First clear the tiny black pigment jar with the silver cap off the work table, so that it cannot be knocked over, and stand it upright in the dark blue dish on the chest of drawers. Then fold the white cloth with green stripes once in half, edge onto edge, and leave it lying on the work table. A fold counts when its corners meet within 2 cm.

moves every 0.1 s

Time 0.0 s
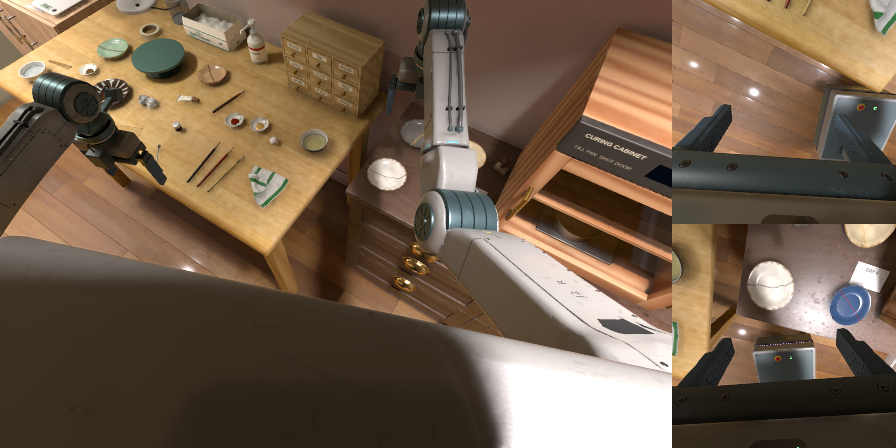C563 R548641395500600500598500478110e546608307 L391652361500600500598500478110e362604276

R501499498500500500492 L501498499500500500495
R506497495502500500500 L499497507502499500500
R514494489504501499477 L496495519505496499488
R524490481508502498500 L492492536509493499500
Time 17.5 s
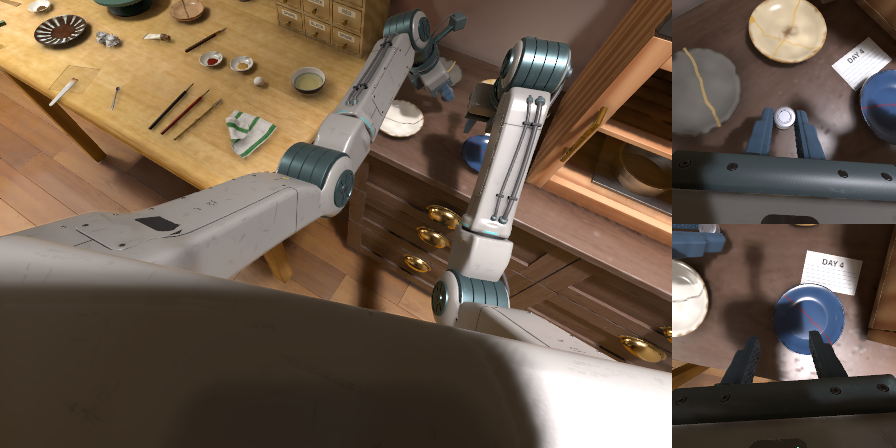C563 R577629372510594533596500470052e554631284 L569640412561578515524500403023e493601323

hold
hold
hold
L500508499
L500518499
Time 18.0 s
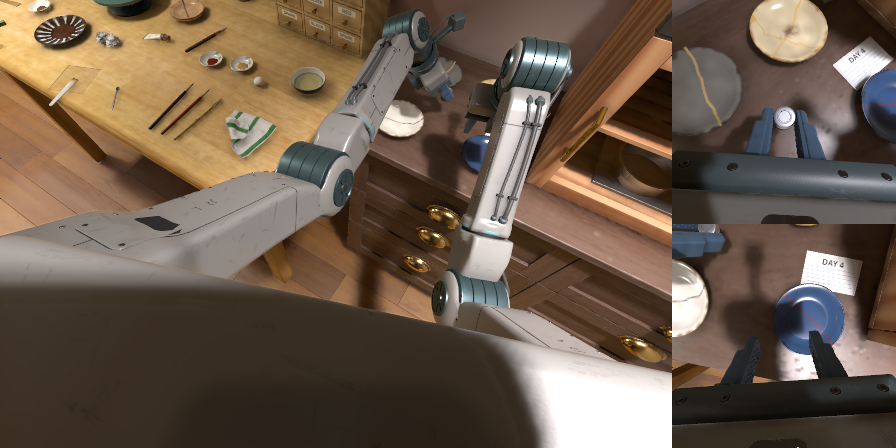C563 R577629372510594533596500470052e554631284 L569640412561578515524500403023e493601323

L500524499
L500522499
L499517499
L499511498
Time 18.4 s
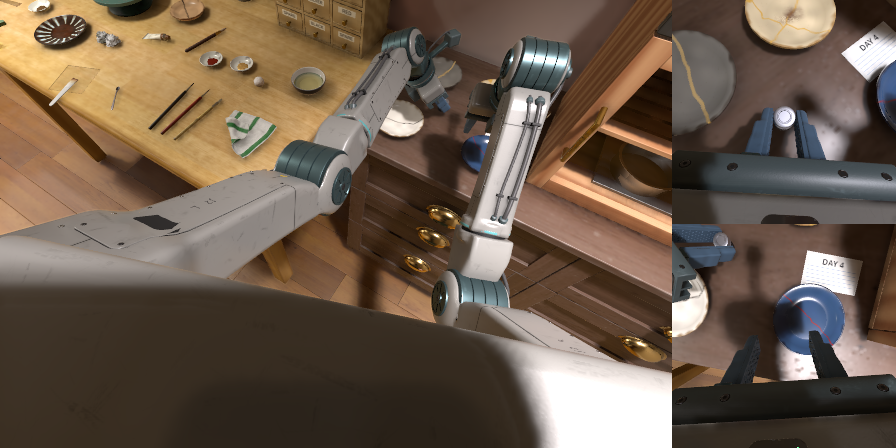C563 R577629372510594533596500470052e554631283 L569649412561578515524500403023e492601323

L499506498
hold
L499500499
hold
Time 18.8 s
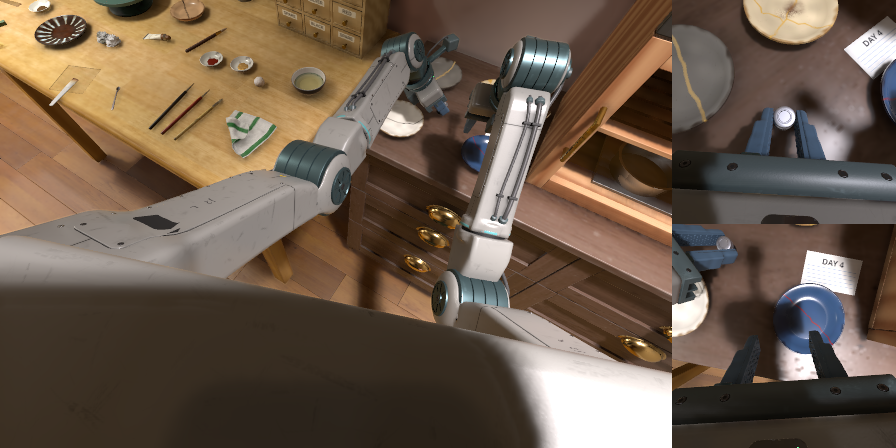C563 R577629372510594533596500470052e554631284 L569650412562577515524500403023e492601324

hold
L499500499500500501515
hold
hold
L499500499500500500500
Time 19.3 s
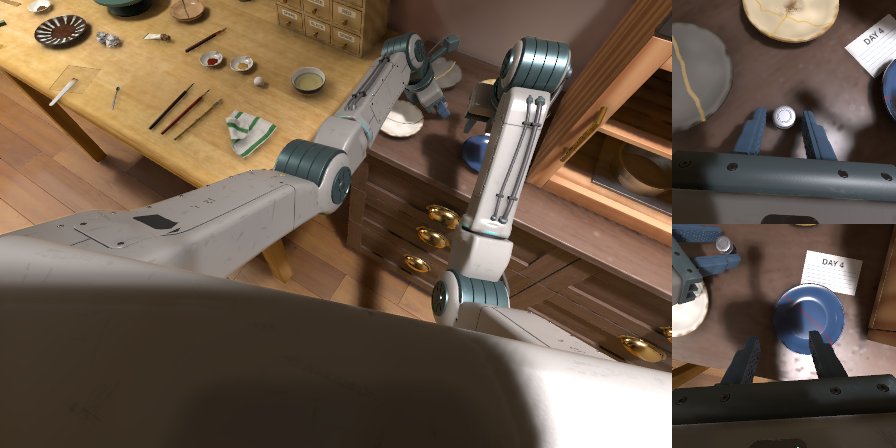C563 R577629372510594533596500470052e554631284 L569651412561578515523500403038e492601324

hold
hold
L498491498
L495480498
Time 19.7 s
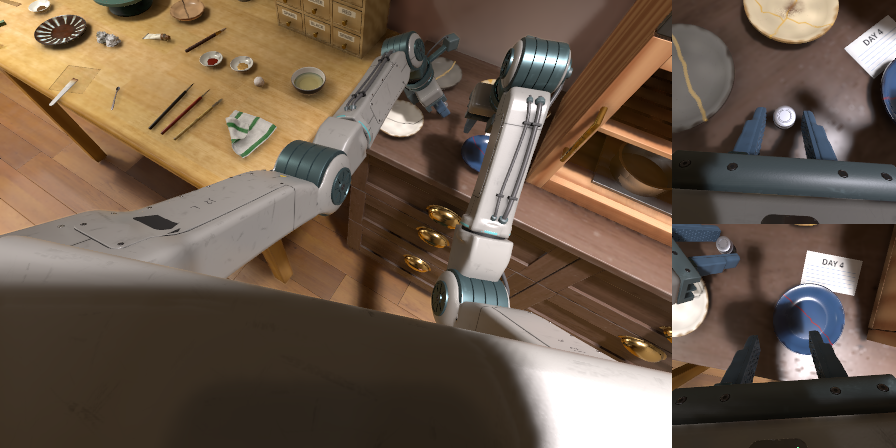C563 R577629372510594533596500470052e554631284 L568649412561578515524500403038e492601324

L488470496500499500500
L477465494500497501500
L462470491499495502500
L447482489499492504500
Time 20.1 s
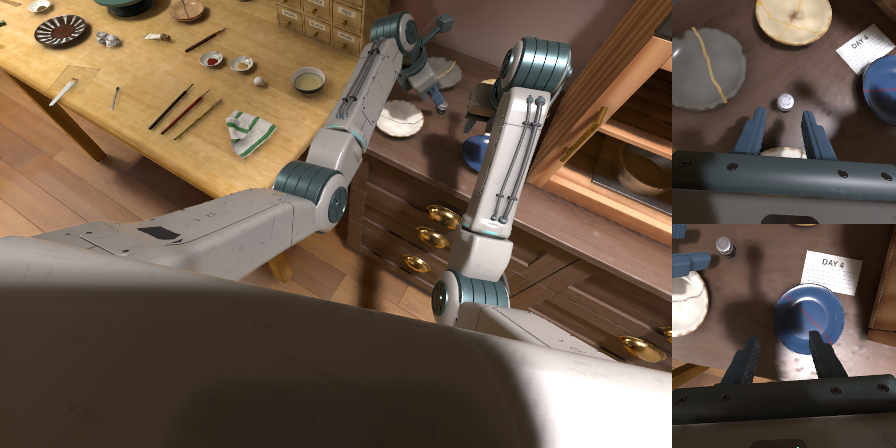C563 R577629372510594533596500470052e554631284 L559639410559579517528500404038e491607319

R498499504500499500500 L437493487498489505500
R495501513500498500500 L433498486498488505500
R491504526500496500500 L431499486498488505500
R488506537500495500500 L431500487498488505500
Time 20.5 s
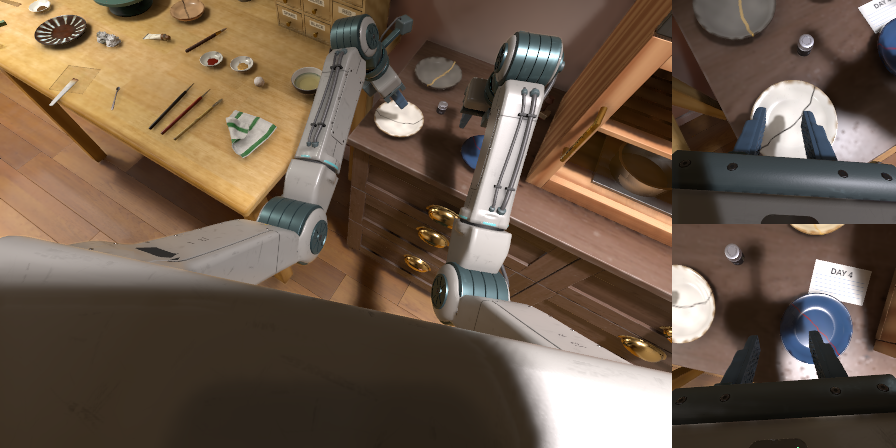C563 R575631378509594533596500473052e554630286 L535638405551583524541500409038e483620311

R485508544500494500500 L431500487497488505500
R484508548501493500500 L431500486497487505500
R484508548501493500500 L431500486497487505500
R485507546501493500500 L431500486497488505500
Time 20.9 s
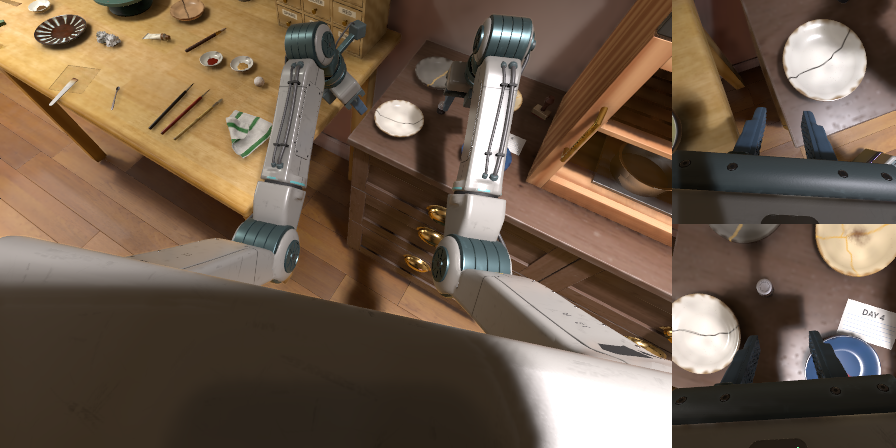C563 R570634395506594533598500481052e553622295 L511638401542586529555500417038e471629306

R487505540501494500500 L431499486496488504500
R490504531501495500500 L431499486496488504500
R493502520 L431500485496487504503
R496500509500498500500 L431499485496488505500
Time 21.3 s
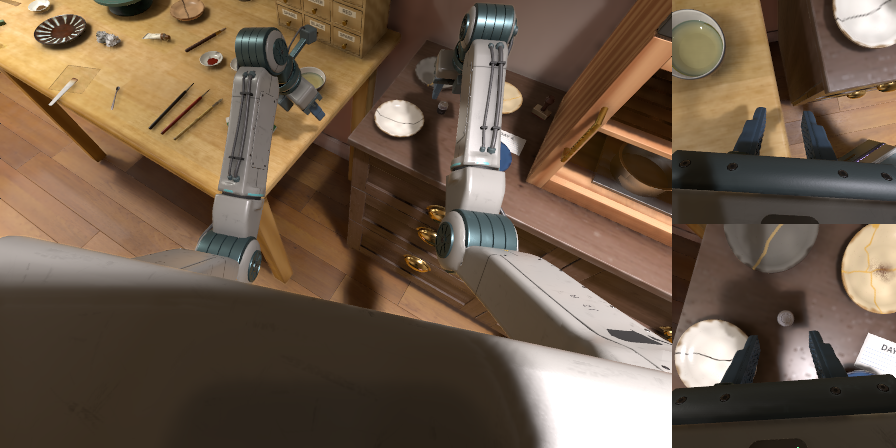C563 R567636406504594534599500487052e554615302 L486638396533589530568500426038e454635303

L433499485496488504500
L434499485496488504500
L442499487496489503500
L454499489497492503500
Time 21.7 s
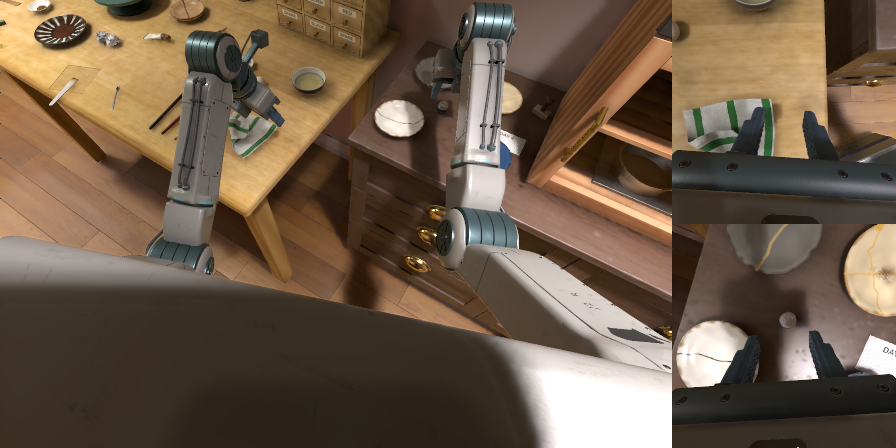C563 R567636407504594534599500488052e555614303 L464638391525592530577500437041e433636301

L470498493498495502500
L485498496
hold
hold
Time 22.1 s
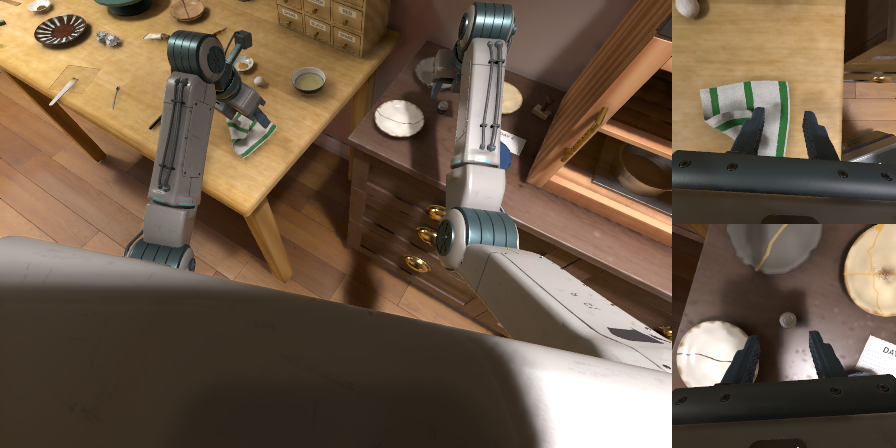C563 R567636407504594534599500488052e554614303 L458638390523593530579500439041e425635300

R501499499
hold
hold
L501499499
L502499499
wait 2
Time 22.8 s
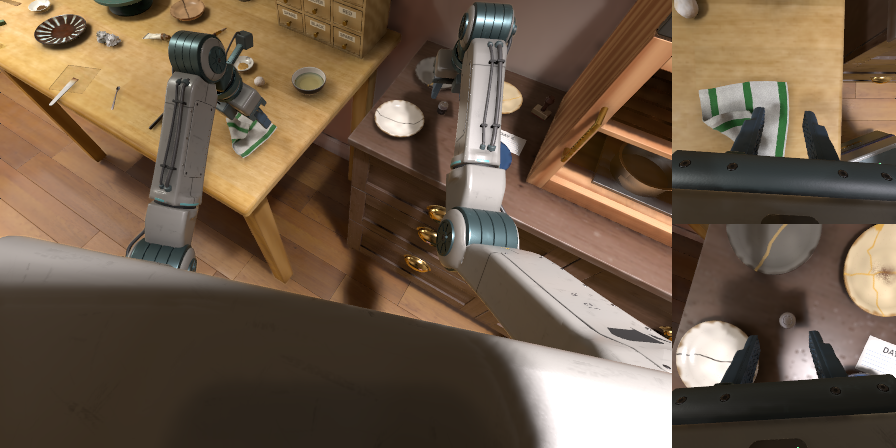C563 R567636407504594534599500488052e555614303 L458638390523593530579500439041e425635300

hold
R502507502
R503515506501500500497
R504523508
R505524509
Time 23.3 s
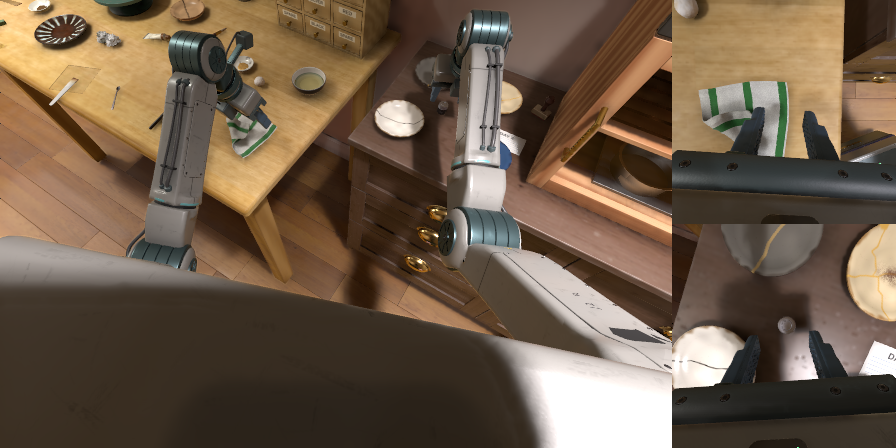C563 R568641408504594534599500487052e556614303 L458638390523593530579500439041e425635300

R504523508500500500500
R503519507
R502516505500500500495
R501514504
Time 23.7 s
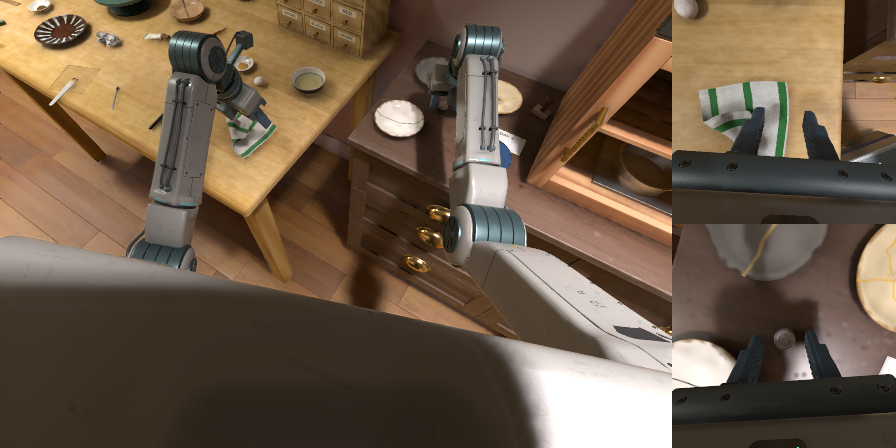C563 R569649411504594534599500487044e557613304 L458638390523593530579500439041e425635300

hold
R500503500
hold
R500499499500500500460
